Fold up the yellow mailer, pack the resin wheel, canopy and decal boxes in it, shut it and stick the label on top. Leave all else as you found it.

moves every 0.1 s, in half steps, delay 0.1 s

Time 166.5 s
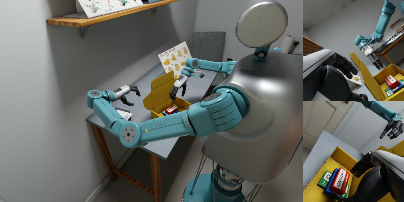C537 R536652460493599489418488444060t515509624i521584625m504585625e624622485 L470631426552578535443562447045t515483624i521424625m504423625e478617349

R565472584467498524500t501516498i500491499m500496499 L538514534535536519500t500502500i500498500m500499500
R544476574479486533500t500502500i500497500m500496500 L536514532531534527500
R520480561491474537500t500506500i500494500m500495500 L531512529526532532500t500502500
R501480547501468537500t499496501i500502501m500498501 L524510521520528531500
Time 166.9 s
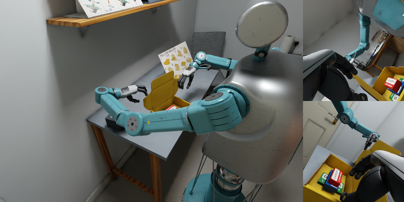C537 R547646476477592468425462445044t516519624i521576625m504579625e641622485 L478634434551576541424561481047t515484624i521423625m504422625e481616361

R490480539505466536500i500502500 L519504516515520526500
R485480534510464533500 L510502510507510516500
R482480531512462531500
R478478530512462529500
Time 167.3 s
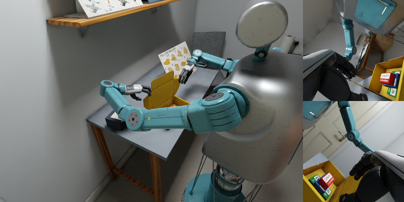C537 R544640485461584463458448425046t515517625i521578625m504578626e628622486 L481635437544580542413549496047t515484624i521422625m504422625e482614366

R476478528513462527500
R479480522512468523500
R484486517511476518500
R490492508506486509500
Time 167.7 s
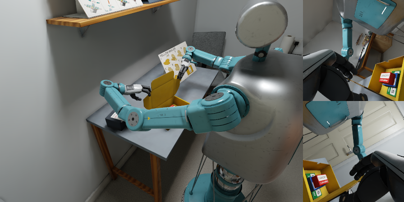C537 R540636490455580459487449415046t515517625i521578625m504578626e614615487 L481635437544580542413550496047t515484624i521422625m504422625e482614366

hold
R500500500
hold
hold
hold
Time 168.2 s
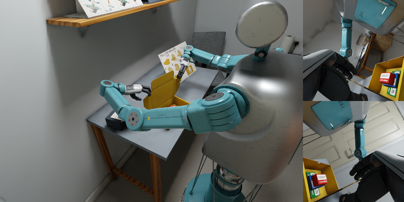C537 R539635490455580459489450414046t515517625i521578625m504578626e612614487 L481635437544580542413550496047t515484624i521422625m504422625e482614366

hold
Re495506497
Re491512492
hold
hold
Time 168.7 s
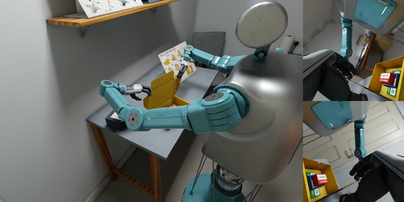C537 R539635490455580459489450414046t515517625i521578625m504578626e611615486 L481635437544580542413550496047t515484624i521422625m504422625e482614366

hold
R492518490 L513518507
R482534480 L524536513
R478542475 L527542518
